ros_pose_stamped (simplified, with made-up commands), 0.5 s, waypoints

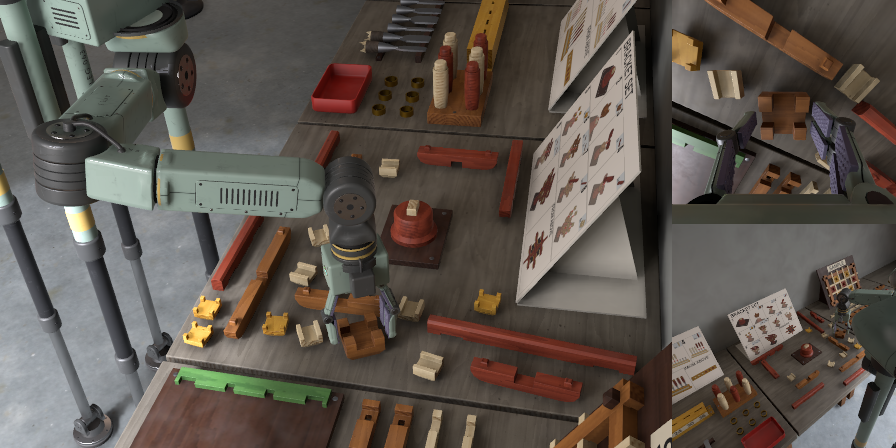R 697 -152 45, -1 0 -100, 70 72 -1, 70. Base. Camera 1211 -899 939, -46 64 -61, 84 53 -8
pose: {position: {x: 0.6968, y: -0.1524, z: 0.0453}, orientation: {x: -0.375, y: -0.927, z: 0.002, w: 0.002}}
gripper: {position: 0.0695}
base: {forward: 0.0000, left: 0.0000, turn_left: 0.000}

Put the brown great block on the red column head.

pose: {position: {x: 0.6964, y: -0.1522, z: 0.0249}, orientation: {x: -0.375, y: -0.927, z: 0.002, w: 0.001}}
